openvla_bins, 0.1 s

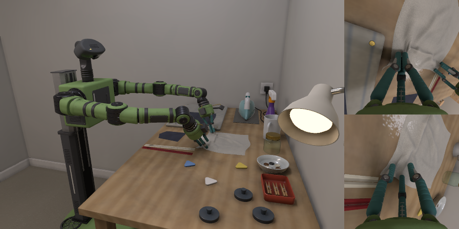R 159 143 1132, 50 61 62, 56 -77 30, 33. L 231 91 1301, 29 94 -15, 45 -28 -85, 4. Camera 495, -3 -96 -29

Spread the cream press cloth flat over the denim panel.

128 128 128 128 128 128 84 128 128 128 128 128 128 0
